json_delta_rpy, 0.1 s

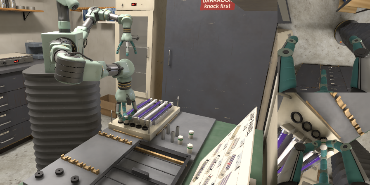R 353 -350 930, 5 6 -100, -94 35 -2, 14, tips 0 -16 145, 12 7 145, -13 7 145. L 393 377 1141, 0 0 -100, 0 -100 0, 142, tips 0 82 147, 71 -41 147, -71 -41 147. Base. Camera 308 -1301 1359, 10 95 -30, 99 -10 2

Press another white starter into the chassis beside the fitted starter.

{"right": {"position": {"x": 0.3, "y": 0.2, "z": -1.4}, "rotation": {"roll": -0.5, "pitch": 0.4, "yaw": 0.0}, "grip": 0.08}}
